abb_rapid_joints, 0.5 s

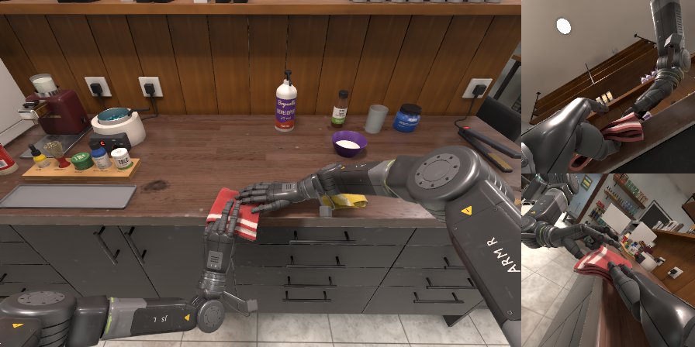R joints 90 11 -144 50 29 48 65, 569 -23 876, 3 35 -94, 11 93 35, 30, tips 56 104 74, 26 143 97, 4 153 102, -18 145 97, -40 123 85. L joints 46 27 -102 82 -82 -85 133, 515 69 915, 97 -20 -12, -11 2 -99, 61, tips 21 -30 125, 24 -106 124, 7 -106 125, -10 -41 66, -21 -39 60. Torso joints 342. Base. Head 0 39. Camera 84 0 1444, 77 0 -64, 0 -100 0
T_ROB_R: MoveAbsJ [90.1,11.4,-143.9,50.4,29.4,48.1,64.9], vmax, fine, tool0;
T_ROB_R: g_MoveTo 29.7;
T_ROB_R: Set_thumb [55.8,103.7,74.0];
T_ROB_R: Set_index [26.3,143.4,96.8];
T_ROB_R: Set_middle [3.9,153.3,101.7];
T_ROB_R: Set_ring [-17.8,144.5,96.8];
T_ROB_R: Set_little [-40.2,122.9,85.0];
T_ROB_L: MoveAbsJ [46.3,27.3,-101.9,82.3,-82.4,-85.1,132.9], vmax, fine, tool0;
T_ROB_L: g_MoveTo 60.5;
T_ROB_L: Set_thumb [20.9,-30.3,124.7];
T_ROB_L: Set_index [24.0,-105.6,124.4];
T_ROB_L: Set_middle [6.5,-106.1,125.3];
T_ROB_L: Set_ring [-10.4,-40.7,65.8];
T_ROB_L: Set_little [-21.2,-38.9,59.9];
Set_torso [341.6];
Set_base [0.0,0.0,0.0];
Set_head [-0.1,39.1];

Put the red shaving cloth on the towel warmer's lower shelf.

T_ROB_R: MoveAbsJ [90.4,11.4,-144.1,51.0,29.2,47.6,64.9], vmax, fine, tool0;
T_ROB_R: g_MoveTo 28.1;
T_ROB_R: Set_index [26.7,142.6,97.7];
T_ROB_R: Set_middle [4.2,151.4,103.9];
T_ROB_R: Set_ring [-17.3,146.3,96.5];
T_ROB_R: Set_little [-39.8,122.6,85.6];
T_ROB_L: g_MoveTo 59.2;
T_ROB_L: Set_thumb [14.9,-29.3,124.7];
T_ROB_L: Set_index [24.0,-102.6,125.3];
T_ROB_L: Set_middle [6.6,-103.1,125.3];
T_ROB_L: Set_ring [-10.5,-40.7,65.9];
T_ROB_L: Set_little [-20.9,-38.9,60.0];
Set_base [0.0,-0.2,0.0];
Set_head [0.0,39.0];
